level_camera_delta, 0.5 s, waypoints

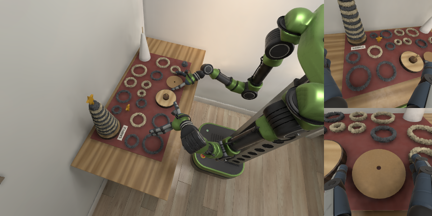R 129 914 768, -83 50 26, 26 -7 96, 126, tips 0 -78 144, 12 77 145, -12 77 145. L 23 713 364, -72 50 49, 56 0 83, 126, tips 0 103 127, 12 -101 129, -12 -101 129. Base. Camera 1771, 3 86 50, 100 -3 0

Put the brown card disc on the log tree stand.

R497511501500500500475t500507502i500477502m500492502 L500500500t500500500i500499499m500499499 B500500500
